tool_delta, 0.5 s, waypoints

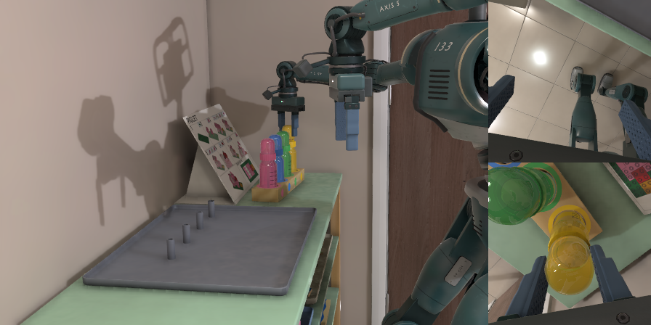R 140 294 2087, -1 100 0, -72 0 69, 43. L 184 176 1140, 0 100 0, -1 0 100, 110. Base. Camera 468, -1 19 98, 100 3 0

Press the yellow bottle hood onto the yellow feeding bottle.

R500500507500500500493 L500500499 B500500500
